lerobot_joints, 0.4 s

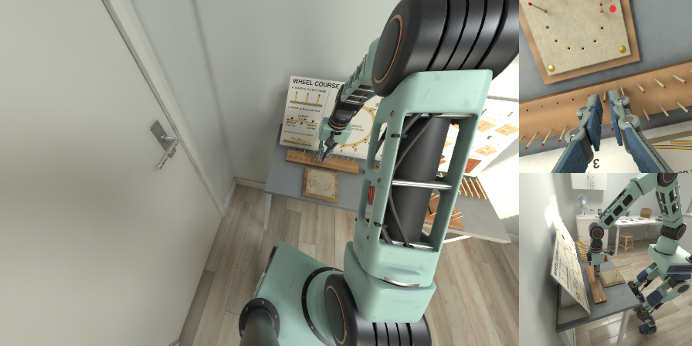R joints -28 37 -13 100 11 44 -6, 516 152 60, 1 -1 -100, -27 96 -1, 12. Torso joints 325. Camera -18 168 648, 48 26 -84, 47 -88 0
{"j1.pos": -27.8, "j2.pos": 37.2, "j3.pos": -13.4, "j4.pos": 99.7, "j5.pos": 10.6, "j6.pos": 44.3, "j7.pos": -6.4, "grip.pos": 9, "t1.pos": 325.3}

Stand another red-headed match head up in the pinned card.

{"j1.pos": -27.8, "j2.pos": 37.1, "j3.pos": -13.4, "j4.pos": 99.8, "j5.pos": 10.7, "j6.pos": 44.2, "j7.pos": -6.4, "grip.pos": 0, "t1.pos": 325.3}
